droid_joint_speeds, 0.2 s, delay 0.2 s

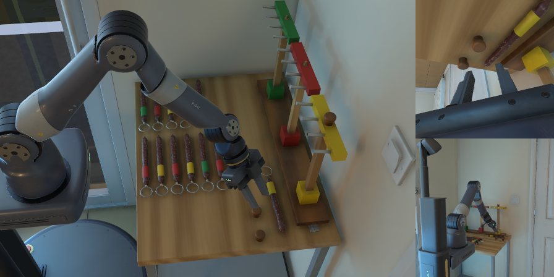R joints 1 53 85 -58 27 92, 628 -100 83, 41 -40 -82, 69 72 0, 40. Torso joints 536. Base. Camera 412 -746 1078, 8 65 -75, 99 -11 1

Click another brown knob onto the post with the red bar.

[0.00, 0.00, 0.00, 0.00, 0.00, 0.00, 0.64, 0.000, 0.000, 0.000, 0.00]
